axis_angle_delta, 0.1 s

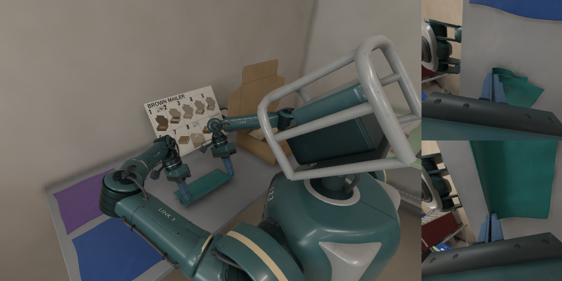R 427 -132 45, -51 3 -86, 86 -1 -51, 2. L 434 90 46, -51 -3 -86, 86 -1 -51, 2. Base. Camera -52 391 624, 65 -56 -52, -66 -75 -2

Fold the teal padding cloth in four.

right position: -1.3 0.0 2.0; rotation: -0.01 -1.00 0.01 4.4; gripper: 0.2
left position: -1.4 0.1 2.1; rotation: 0.04 -1.00 0.01 4.1; gripper: 0.2
base: 0.0 0.0 0.0
